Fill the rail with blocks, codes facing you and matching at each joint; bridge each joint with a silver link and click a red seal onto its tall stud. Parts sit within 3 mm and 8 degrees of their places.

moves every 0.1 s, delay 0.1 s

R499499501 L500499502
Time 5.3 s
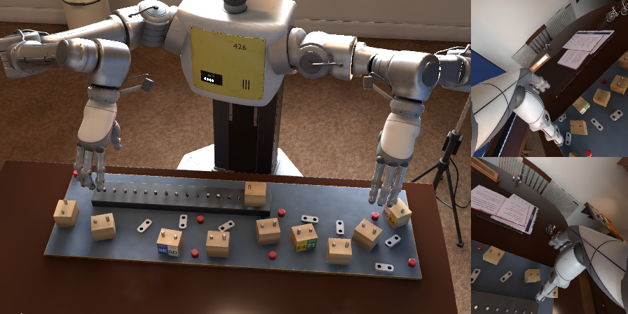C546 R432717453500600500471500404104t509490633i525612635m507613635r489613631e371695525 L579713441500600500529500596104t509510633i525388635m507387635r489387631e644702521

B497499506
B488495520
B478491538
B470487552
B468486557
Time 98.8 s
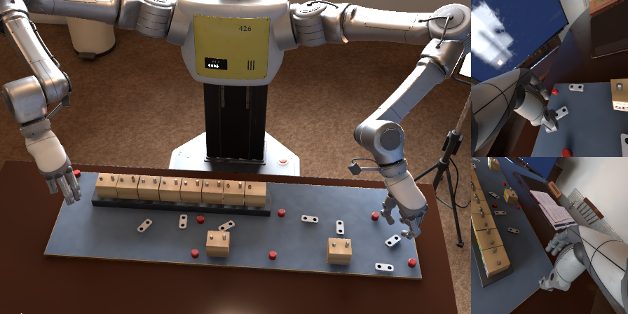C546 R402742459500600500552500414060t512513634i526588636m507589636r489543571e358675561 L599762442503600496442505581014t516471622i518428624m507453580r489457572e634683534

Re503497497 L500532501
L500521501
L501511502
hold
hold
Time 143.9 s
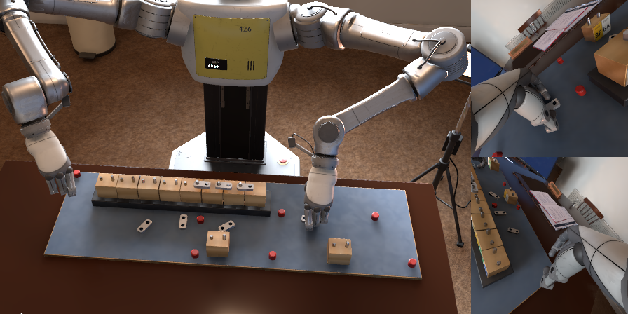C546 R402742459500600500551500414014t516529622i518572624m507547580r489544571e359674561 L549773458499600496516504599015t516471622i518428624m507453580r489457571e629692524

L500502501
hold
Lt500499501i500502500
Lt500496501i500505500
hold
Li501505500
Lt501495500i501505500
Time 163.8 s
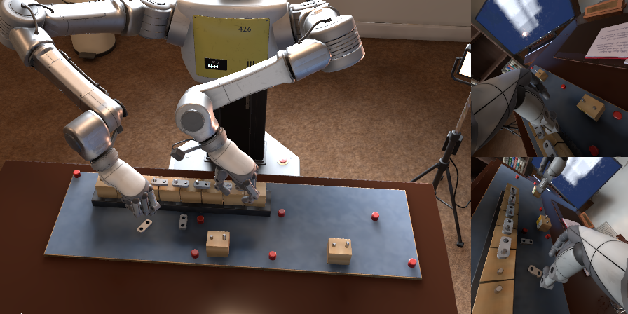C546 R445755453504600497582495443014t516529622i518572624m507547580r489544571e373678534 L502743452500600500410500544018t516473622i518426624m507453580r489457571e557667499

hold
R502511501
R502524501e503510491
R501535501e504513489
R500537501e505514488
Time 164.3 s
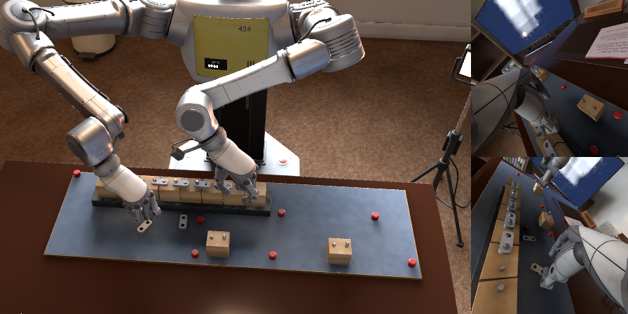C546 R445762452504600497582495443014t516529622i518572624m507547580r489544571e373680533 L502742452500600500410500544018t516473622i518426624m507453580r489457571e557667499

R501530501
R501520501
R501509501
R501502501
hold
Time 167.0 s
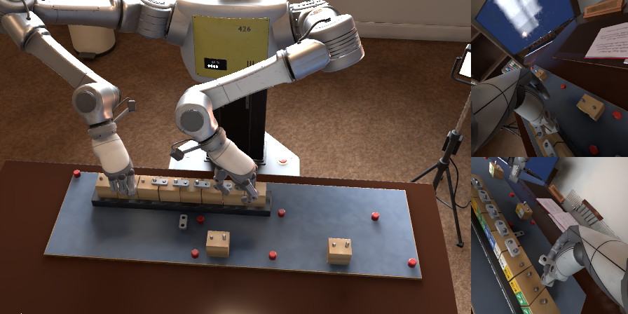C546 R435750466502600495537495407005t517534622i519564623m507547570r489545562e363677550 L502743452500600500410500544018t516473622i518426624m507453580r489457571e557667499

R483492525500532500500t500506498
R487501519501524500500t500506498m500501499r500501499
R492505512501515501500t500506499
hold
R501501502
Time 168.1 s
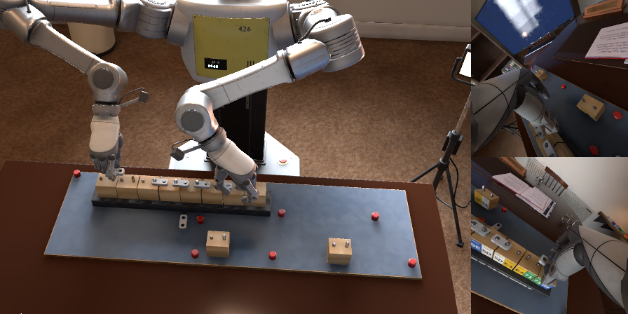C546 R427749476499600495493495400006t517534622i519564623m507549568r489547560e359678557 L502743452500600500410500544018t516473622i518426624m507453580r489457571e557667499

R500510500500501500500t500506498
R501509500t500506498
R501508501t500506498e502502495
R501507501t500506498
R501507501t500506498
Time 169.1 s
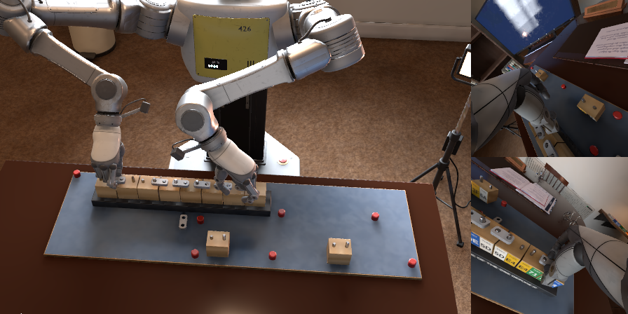C546 R427757476500600495491495401006t517534622i519564623m507549568r489547560e359681554 L502743452500600500410500544018t516473622i518426624m507453580r489457571e557667499

Rt500505499i501495498
Rt500502499i500498499
R501500501t500499500i500501500
hold
Rt500499500i500501500
Rt500499500i500501500
Rt499497500i499503500
R500498501t499494500i499508500m500499503r500499503
R500495501t499493501i499510501m500499506r500498506 L500499501
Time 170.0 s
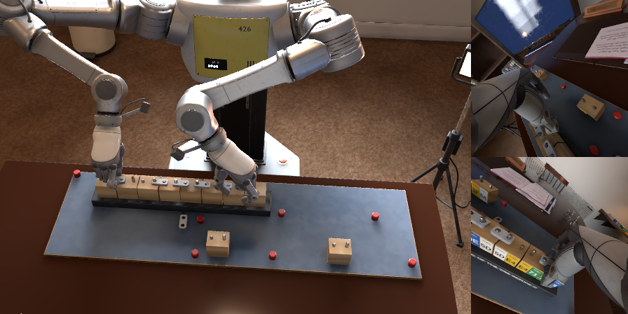C546 R427757476500600495491495401009t517532621i519565623m507549568r489547560e359681554 L502743452500600500410500544018t516473622i518426624m507453580r489457571e556667499

R495485504500496500500t499494501i499507501m500499506r500497507 L490501502
R489474509500492500500t500499501i500501501m500500507r500498507 L477505504499500500500
R480475514499487500500t500502500i500499500m500500506r500499505 L463512507499500499500
R473483517500483500500m500499505r500500504 L454519508499500498500e446509503
R469492518500481500500t500502500m500499503 L452523507499500498500e441511506
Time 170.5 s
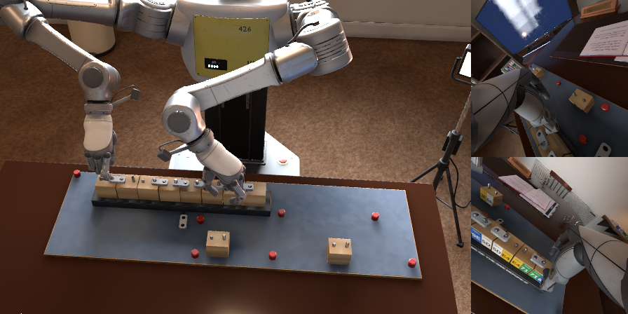C546 R422749479500600495502495400018t516526622i518573624m507548577r489543569e355679565 L493745453501600500410501544018t516473622i518426624m507453580r489457571e547670498

R469496519500481500500 L454521507498500499500e447518506
R470499519501480500500 L463516506498500499500
R471500519501480500500 L473508504
R471501519500481501500 L486502503
R472501518500482501500 L496500502
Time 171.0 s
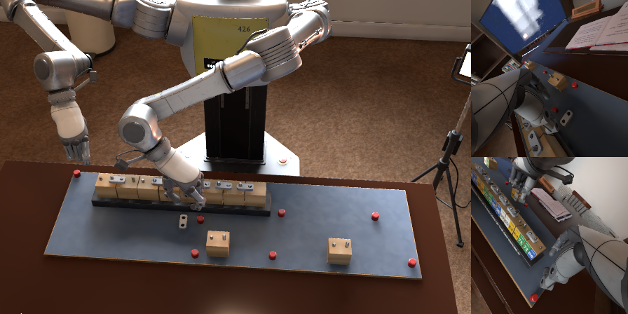C546 R405747489502600496538495407015t516528622i518573624m507547580r489544571e350682590 L471755456505600498410505544018t516473622i518426624m507453580r489457571e523677502

R478500515500485500500
R485500511501489500500
R492499506501493501500
hold
R501499501
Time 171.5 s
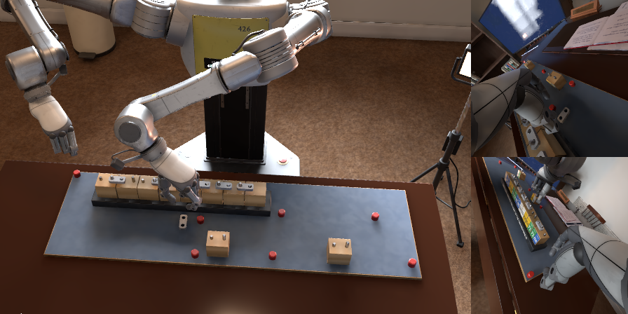C546 R394748496503600496558495419015t516528622i518573624m507547580r489544571e349684599 L469755456504600498410505544018t516473622i518426624m507453580r489457571e522677502

hold
L501500501
L501510501
L501522501
L501531501
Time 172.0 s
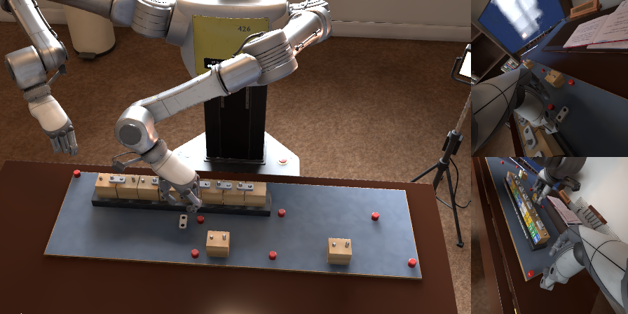C546 R394748496503600496559495419015t516528622i518573624m507547580r489544571e349684599 L469758456504600498410505544018t516473622i518426624m507453580r489457571e522678502

L501534501
L501529501
L501520501
L501510501
Le496502501
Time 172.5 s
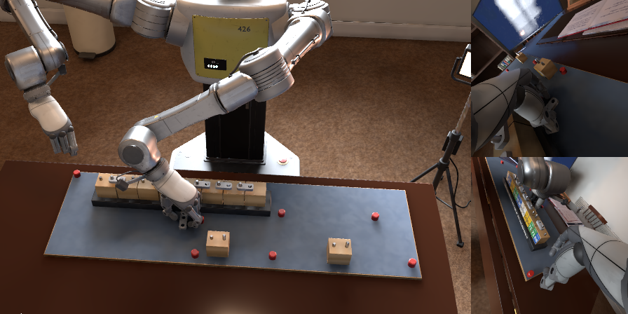C546 R394748496503600496559495419015t516528622i518573624m507547580r489544571e349684599 L469773456504600498410505544018t516473622i518426624m507453580r489457571e520688499

hold
L501499501
Lt500499500i500501500
Lt501496500i501505500
hold
Lt501496500i501505500
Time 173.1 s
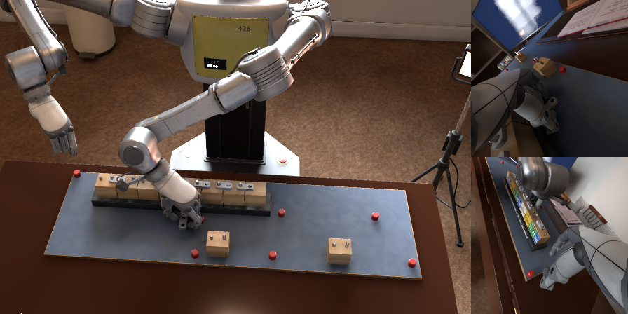C546 R394748496503600496559495419015t516528622i518573624m507547580r489544571e349683599 L469773456504600498410505544016t516472622i518427624m507453580r489457571e520688500

Lt501496500i500505500
Lt501496500i500505500
Lt501496500i500505500
Lt500499500i500502499
Lt500497499i501503498m500500497r500500497
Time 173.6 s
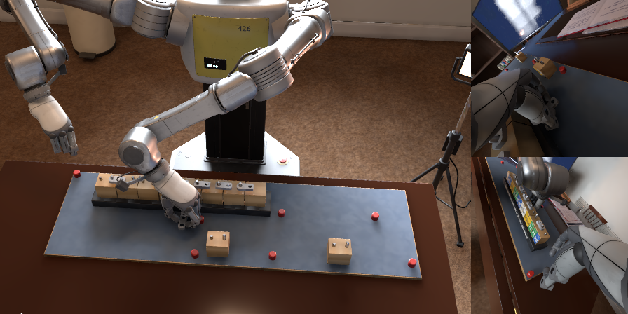C546 R394748496503600496559495419015t516528622i518573624m507547580r489544571e349683599 L469773456504600498410505544008t517467622i518433624m507453580r489457571e520688500

L501499496t500497499
L501498491t500495499i500504499m500500496r500500497
L501498493t500496499m500500497r500500497
L500499497t500496499i500503499m500500497r500500497
Lt500496499i501503499m500500497
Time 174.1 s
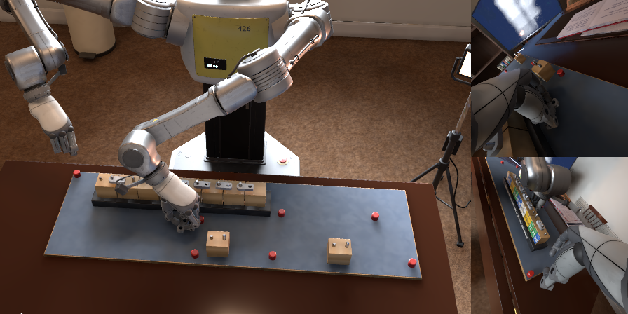C546 R394748496503600496559495419015t516528622i518573624m507547580r489544571e349683599 L469773453504600498410505544005t517465622i519435623m507453576r489457568e519689499

L501499501t500496499r500499498
Lt500497499m500499498
Lt500499500i500501500m500500501r500499500
Lt500501500i499500500r500501501
Li500499500
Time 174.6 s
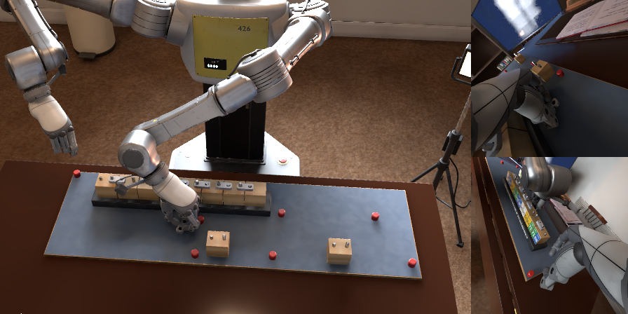C546 R394748496503600496559495419015t516528622i518573624m507547580r489544571e349683599 L469773453504600498410505544005t517465622i519435623m507453572r489456565e519689499

Lt500501500i500499500
Lt500501500i500498500
Lt499503500i499497500
Lt499504500i499496500
Li499496500m500500502r500500502
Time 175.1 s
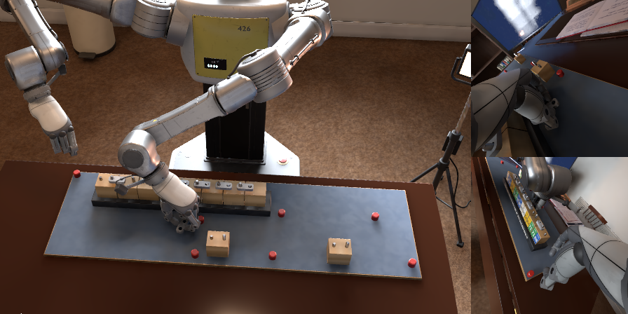C546 R394748496503600496559495419015t516528622i518573624m507547580r489544571e349683599 L469773453504600498410505544008t517467622i518433624m507453574r489457566e519689499

Li500497500m500500504r500500503
Li500498500m500500505r500500504
L500499501500496500500r500500503
L500500502500491500500m500500502r500500502
L500501502500493500500m500500501
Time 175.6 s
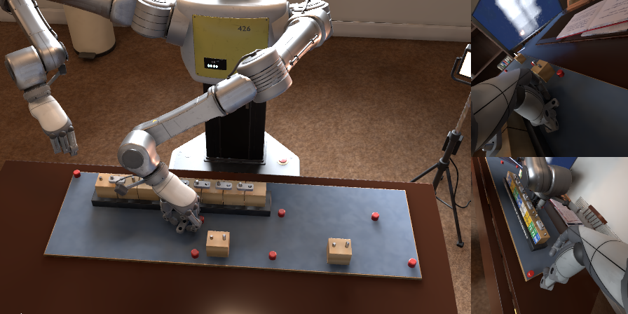C546 R394748496503600496559495419015t516528622i518573624m507547580r489544571e349683599 L469773453504600498409505542014t516471622i518428624m507453579r489457570e518690500

L501502501r500500501
L501502501
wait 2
Lt500498501i500503500
L501501501500499500500t500496501i500505500
hold
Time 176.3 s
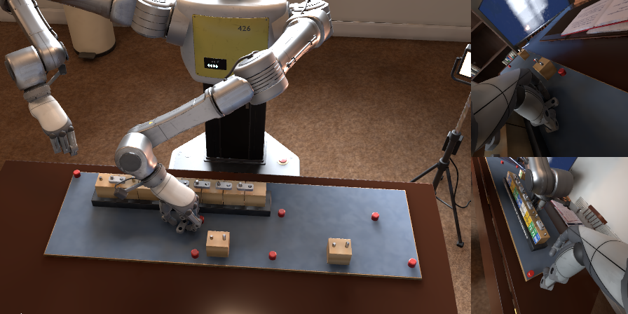C546 R394748496503600496559495419015t516528622i518573624m507547580r489544571e349683599 L469774453504600498407505536014t516470622i518428624m507453579r489457571e517691500

L502502500t501496500i501505500
Lt501495500i501505500
Li501505500
Li501505500
Lt500499499i500501499
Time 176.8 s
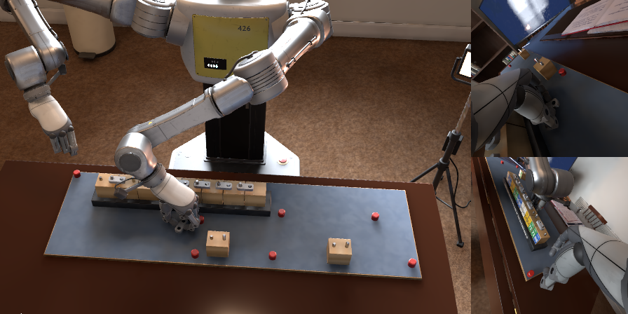C546 R394748496503600496559495419015t516528622i518573624m507547580r489544571e349683599 L469773453504600498407504535007t517467622i519435624m507453579r489457571e517691500

L501501501t500496499i500504498m500500499r500499498
L501498501t501493498i501506497m500500496r500500497
L501493501t500493499r500500497
L501488501m500500496r500500497
L501483502500501500500m500500497r500500497
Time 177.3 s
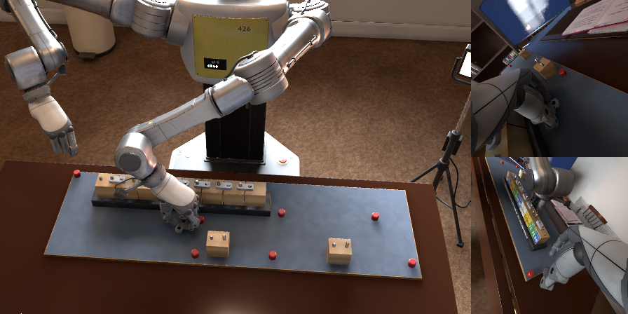C546 R394748495503600496559496419015t516528622i518573624m507547580r489544571e349683599 L469773453504600498407505535005t517466622i519436623m507453576r489457569e517691500

L499472503500503500500t501494498i501506498m500500497r500500497
L495463505500507500500m500500497r500500497e501477506
L487459512500518500500e503468509
L478460520500529500500t501493498i501507497m500500497r500499497
L473468524500536500500
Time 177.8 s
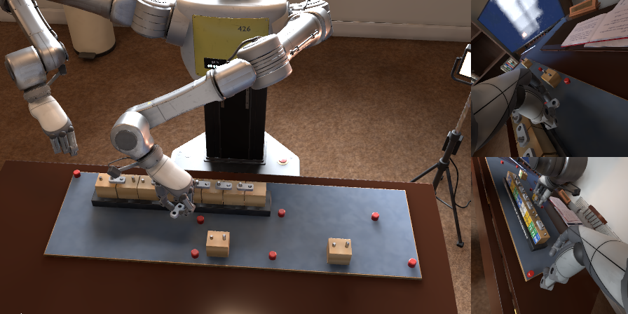C546 R394748496503600496559496419015t516528622i518573624m507547580r489544571e349683599 L466758456504600498412505548005t517466622i519436624m507453572r489457564e519679502

L472479524500538500500
L472487524500538500500t501493498m500499498r500499498
L472491524500538500500e509490501
L472496524501537501500e509493500
L474499522501535501500t501493498m500499499r500498499
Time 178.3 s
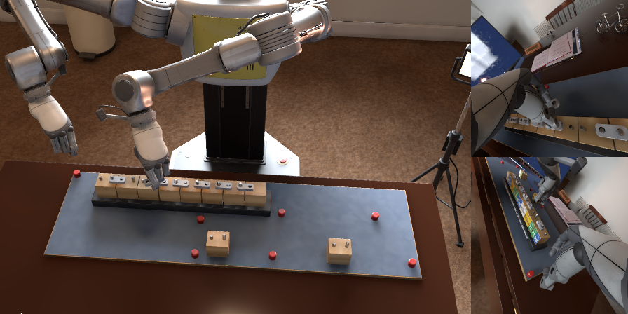C546 R394748496503600496559495419015t516528622i518573624m507547580r489544571e349683599 L450747468503600495463506593005t517465622i519436624m507452569r489455561e524668505

L480504517501527501500
L488508511500518501500
L494507505500509501500
L499503502
hold
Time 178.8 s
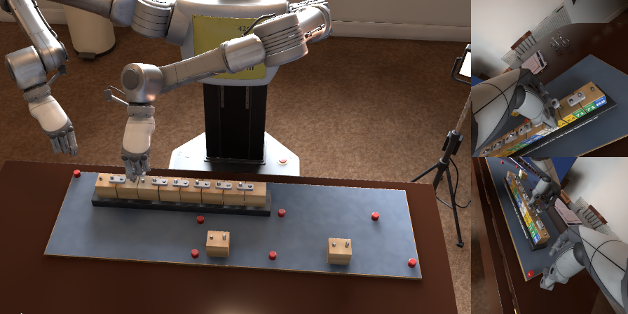C546 R394748496503600496559495419015t516528622i518573624m507547580r489544571e349683599 L441749476500600495505505600006t517465622i519436624m507451568r489453560e527669504

hold
L501504500500498500500
L501508499500496500500
L501510500500496500500
L501509501
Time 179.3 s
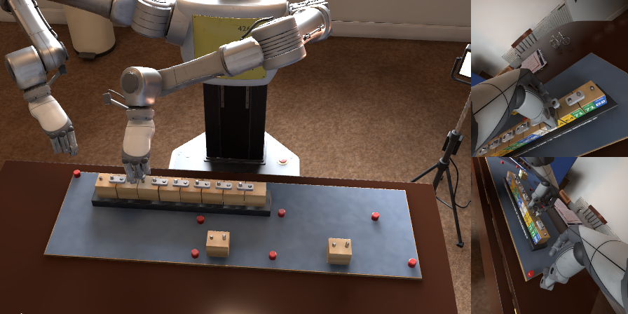C546 R394748496503600496559495419015t516528622i518573624m507547580r489544571e349683599 L441751475500600495501505600006t517465622i519436624m507451568r489453560e526670503

L501508501
L502507501
L501507501
L501507501
L501504501
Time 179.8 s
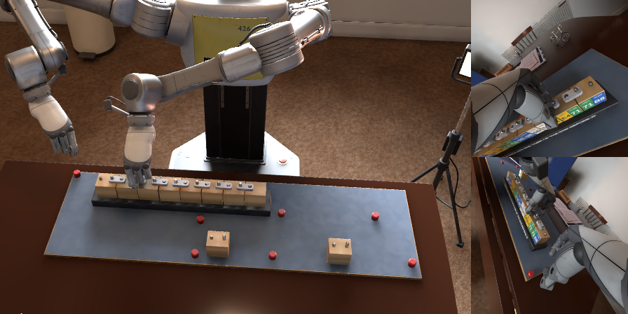C546 R394748496503600496559495419015t516528622i518573624m507547580r489544571e349683599 L441756475500600495501505600006t517465622i519436624m507451568r489453560e525673502

hold
hold
R501507501 Lt500497499i500503499
R501515501 L501500501t500500501i500501500
R501517501 Lt500501500i500499500
R501514501
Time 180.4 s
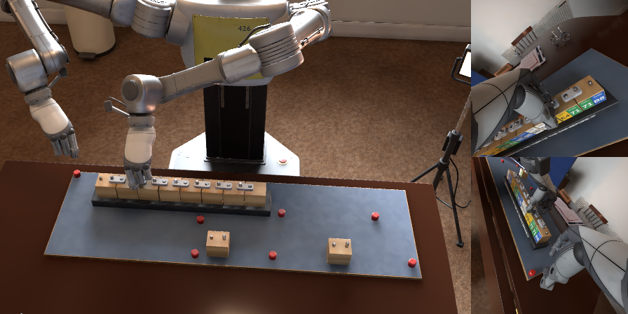C546 R394751496503600496559496419015t516528622i518573624m507547580r489544571e349683598 L441757475500600495501505600006t517466622i519436623m507451568r489453560e525674502

R501508501 Lt500501500i500499500
Lt500502500i500499500
L501498501t499506500i499494500m500500501
L503495500t499507500i499491500m500501506r500502505e500496502
L510485498500502500500m500502508e510489501
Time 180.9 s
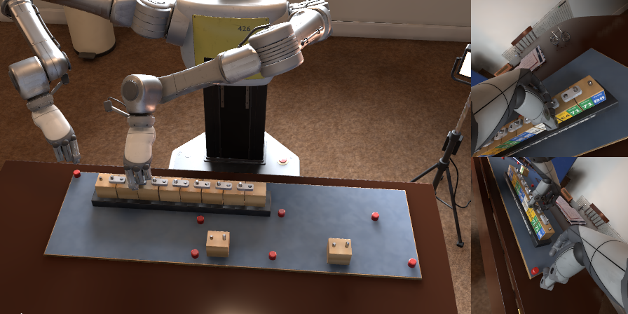C546 R394755496503600496559496419015t516528622i518573624m507547580r489544571e349684597 L441757475500600495501505600010t517468622i519434623m507451568r489453560e525674502

L520476495500505500500t500501500i499497500m500502508r500501506e525485498
L534476490500509500500t500498500m499500506r500501506e542485495
L544481486501512500500m499499504r500501506e555489493
L550487484502512500500m500499503e562494493
L552491484501513500500m500500502r500501502e563497496
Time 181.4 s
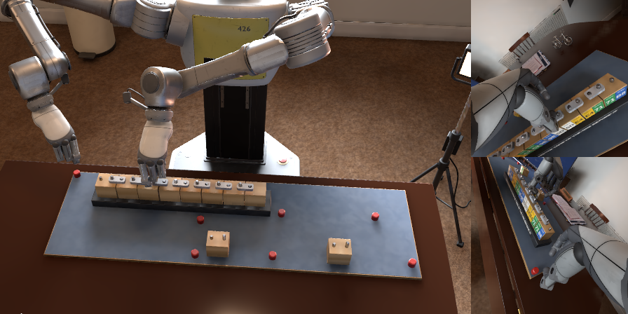C546 R394755496503600496559495419015t516528622i518573624m507547580r489544571e349684597 L453747471500600495513505599016t516472622i517427623m506453578r489456569e542667501

L551493484501513500500e561500500
L552494484501513500500e561503504
L552496484501513500500e558505507
L552497484502513499500e556504511
L552496484502513499500e552504514
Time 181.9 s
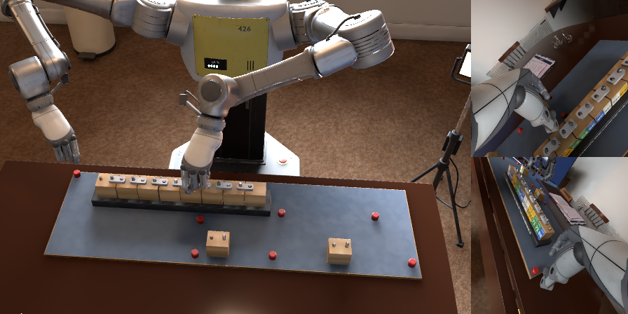C546 R394755496503600496559495419015t516528622i518573624m507547580r489544571e349684597 L481744462499600497536503593015t516471622i517427623m507453580r489457571e576666502

L551497484501513500500e548503517
L550498485501513500500e542503518
L547498486501512500500
L537498488501509500500
L527498492500507499500
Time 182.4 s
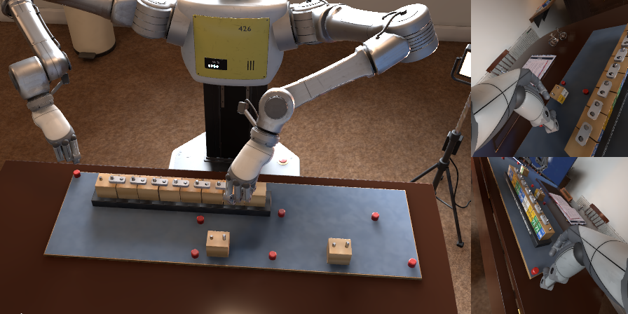C546 R394755496503600496559495419015t516528622i518573624m507547580r489544571e349684597 L508743453499600500558501582015t516471622i517427623m507453580r489457571e601668511

L514499496
hold
L501499501500500500500
hold
hold
hold
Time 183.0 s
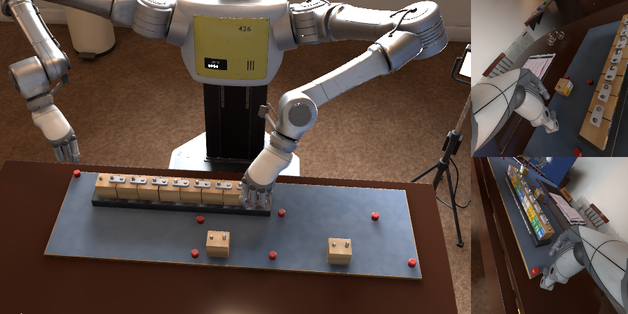C546 R394755496503600496559495419015t516528622i518573624m507547580r489544571e349684597 L515742451500600500563500578015t516471622i517427623m507453580r489457571e606668514

hold
R501510501
R501523501
R501531500
R501533501
R501527501
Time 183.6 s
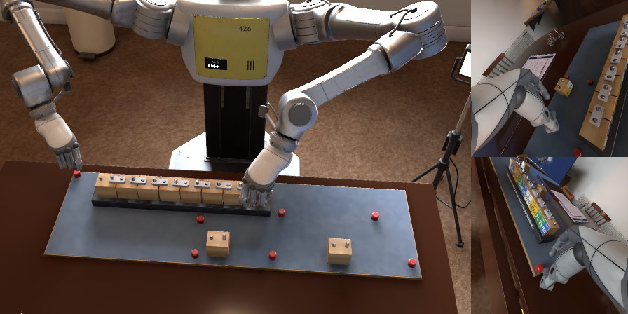C546 R394764496503600497559496419015t516528622i518573624m507547580r489544571e349684594 L515742451500600500563500578015t516471622i517427623m507453580r489457571e606668514

R501518501
R501508501
hold
R501499501
hold
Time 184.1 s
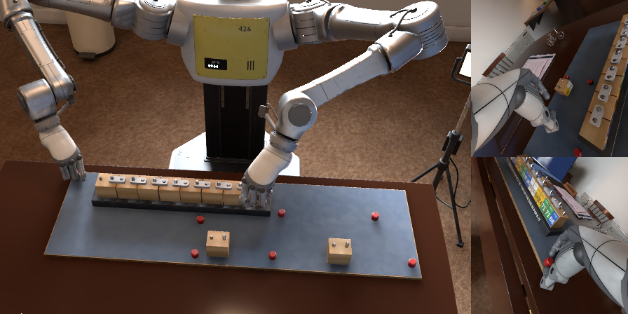C546 R394773496503600496559495419015t516528622i518573624m507547580r489544571e349685591 L515742451500600500563500578015t516471622i517427623m507453580r489457571e606668514

Rt500502500i500498500
Rt501505500i501495500
R501500501
Rt501505500i501495500
Rt501505500i500495500
Rt501505500i500495500
Rt500501500i500499500
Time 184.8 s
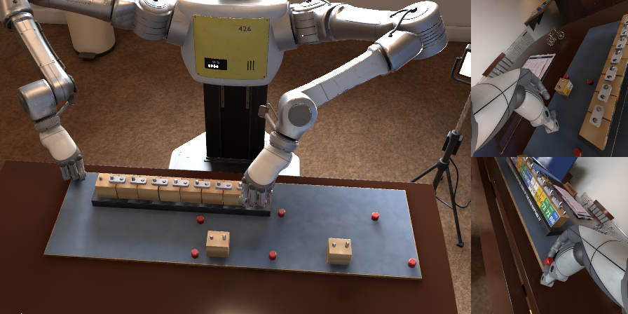C546 R394773496503600496559495419006t517534622i519567624m507547580r489544571e349685591 L515742451500600500563500578015t516471622i517427623m507453580r489457571e606668514

Rt500502499i500497498r500500499
Rt500505498i501494497m500500497r500500497
R501498500t500506498
R501495500t500506498m500500496r500500497
R501491501t500506498m500500497r500500497
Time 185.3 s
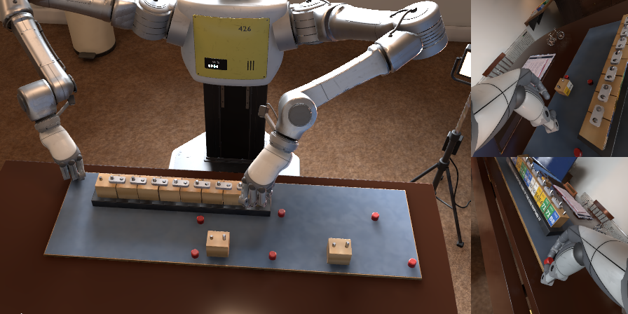C546 R394773496503600496559495419004t517535622i518565623m507547577r489544569e349685591 L515742451500600500563500578015t516471622i517427623m507453580r489457571e606668514

R501487501t500506498m500500497r500500497
R502484500t500506498m500500497r500500497
R507479497500504500500
R514475492500509500500t500506499m500500497r500501497
R522475487500514500500
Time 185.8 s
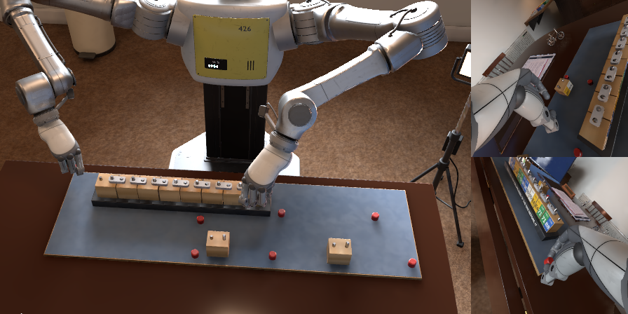C546 R395766495503600496557495418004t517536622i518565623m507547573r489544565e349685593 L515742451500600500563500578015t516471622i517427623m507453580r489457571e606668514

R528477484500518500500t500506499m500500497r500501497e503494478
R529479483500519500500
R530479483499519500500t500506498m500501498r500501498
R530481483499520500500
R529483483499520500500
